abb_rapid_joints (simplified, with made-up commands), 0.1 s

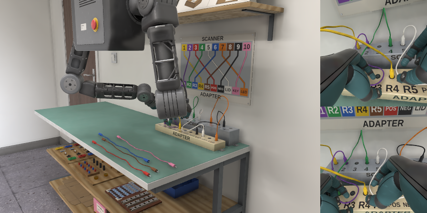R joints -4 17 -49 107 -20 -51 88, 401 39 108, 15 54 -83, 97 -26 0, 12, tips 15 28 124, 15 66 125, 7 43 74, -10 40 66. L joints -20 17 -30 112 -28 -51 78, 389 104 72, 21 -31 -93, -90 -43 -6, 13, tips 15 -28 125, 15 -68 126, 6 -43 74, -10 -41 66. Torso joints 526. Base. Camera -510 -971 444, 60 77 -20, 79 -61 0
T_ROB_R: MoveAbsJ [-3.5,17.0,-48.8,106.8,-20.0,-50.5,87.5], v10, fine, tool0;
T_ROB_R: g_MoveTo 12.2;
T_ROB_R: Set_thumb [15.4,27.6,124.2];
T_ROB_R: Set_index [15.2,66.3,125.3];
T_ROB_R: Set_middle [6.5,43.3,74.5];
T_ROB_R: Set_ring [-9.8,39.8,65.9];
T_ROB_L: MoveAbsJ [-20.1,16.5,-30.4,111.9,-28.0,-51.2,78.4], v10, fine, tool0;
T_ROB_L: g_MoveTo 12.6;
T_ROB_L: Set_thumb [15.3,-28.1,124.6];
T_ROB_L: Set_index [15.1,-68.1,125.7];
T_ROB_L: Set_middle [6.4,-43.4,74.1];
T_ROB_L: Set_ring [-10.2,-40.6,66.5];
Set_torso [526.2];
Set_base [0.0,0.0,0.0];

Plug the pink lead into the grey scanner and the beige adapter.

T_ROB_R: MoveAbsJ [-7.1,20.5,-49.9,115.1,-21.9,-58.7,83.9], v400, fine, tool0;
T_ROB_R: g_MoveTo 12.7;
T_ROB_R: Set_thumb [15.3,26.8,124.8];
T_ROB_R: Set_index [15.1,66.0,125.3];
T_ROB_R: Set_middle [6.5,43.3,73.7];
T_ROB_R: Set_ring [-9.8,39.8,66.0];
T_ROB_L: MoveAbsJ [-21.7,17.8,-33.1,115.4,-32.6,-58.7,72.4], v200, fine, tool0;
T_ROB_L: g_MoveTo 11.7;
T_ROB_L: Set_thumb [15.4,-28.2,124.6];
T_ROB_L: Set_index [15.2,-66.7,125.6];
T_ROB_L: Set_middle [6.3,-43.4,74.6];
T_ROB_L: Set_ring [-10.2,-40.6,66.6];
Set_base [0.0,-0.1,0.0];
